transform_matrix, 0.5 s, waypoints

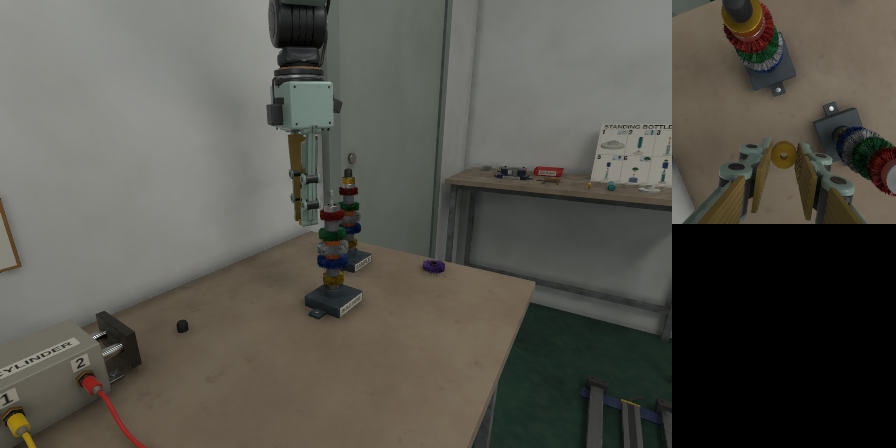R 722 -475 160, 1 -1 -100, -88 48 -1, 28. Camera 266 49 351, 56 -77 -30, -81 -58 -2
matrix: -0.478 -0.879 0.009 0.722 -0.879 0.478 -0.009 -0.475 0.003 -0.012 -1.000 0.160; gripper: 0.028

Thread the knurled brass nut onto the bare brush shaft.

matrix: 0.226 -0.974 0.003 0.693 -0.974 -0.226 0.000 -0.461 0.001 -0.003 -1.000 0.228; gripper: 0.000
